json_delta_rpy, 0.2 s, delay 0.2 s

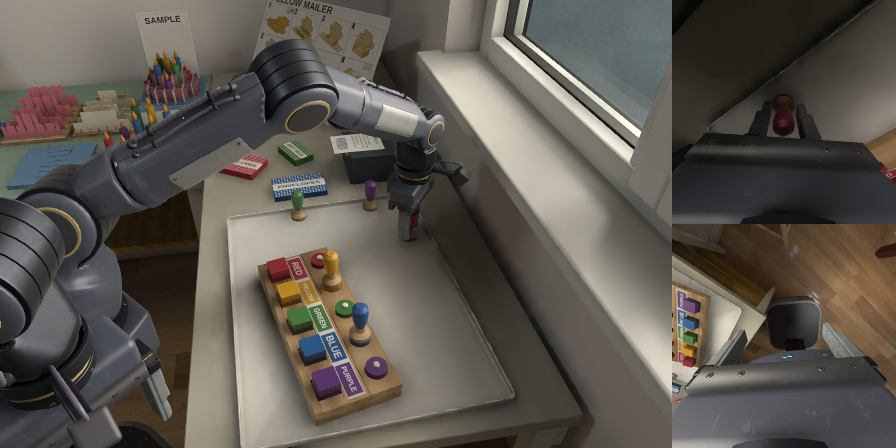R 373 56 251, 0 0 -100, 0 -100 0, 110. L 274 714 30, 0 0 -100, 18 -98 0, 36. Base. Camera 680 20 688, -50 59 -63, 77 64 -2

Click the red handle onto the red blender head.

{"left": {"position": {"x": 0.0, "y": 0.2, "z": -0.4}, "grip": 0.12}}
